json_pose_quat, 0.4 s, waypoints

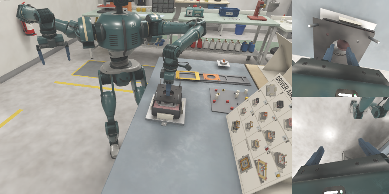R 250 -379 235, 0 0 -100, -18 98 0, 110. L 506 142 107, 0 1 -100, 87 -49 0, 38. Base. Camera 1232 -205 604, -79 25 -56, 29 96 1
{"right": {"position": [0.250, -0.379, 0.235], "rotation": [0.002, 0.091, -0.996, 0.000], "gripper": 0.110}, "left": {"position": [0.506, 0.142, 0.107], "rotation": [0.003, -0.863, -0.506, -0.002], "gripper": 0.038}, "base": [0.000, 0.000, 0.000]}

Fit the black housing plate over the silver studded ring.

{"right": {"rotation": [0.002, 0.087, -0.996, 0.001]}, "left": {"position": [0.519, 0.135, 0.094], "rotation": [-0.005, -0.864, -0.503, -0.008], "gripper": 0.041}, "base": [0.000, 0.000, -0.001]}
